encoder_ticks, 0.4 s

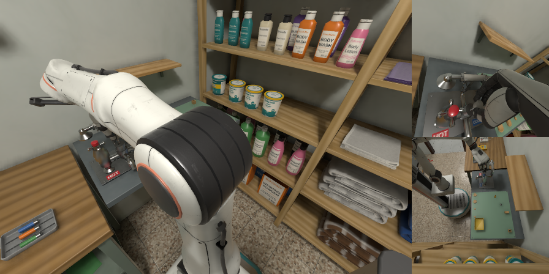R joints 1 -2 100 -49 68 36, 605 -89 1023, 0 0 -100, 70 -72 0, 13, tips 21 48 175, 34 82 177, 8 83 177, -14 60 79, -31 60 72. Torso joints 352. Base. Head -51 39. Camera -5 90 1430, 49 -60 -63, -78 -63 0
2060,2020,3182,1493,2826,2461,13,21,48,175,34,82,177,8,83,177,-14,60,79,-31,60,72,352,0,0,2048,1470,2491

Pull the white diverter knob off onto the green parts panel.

2060,2021,3171,1492,2839,2450,0,25,81,162,31,65,171,8,68,170,-14,60,80,-31,60,72,352,0,0,2048,1470,2491
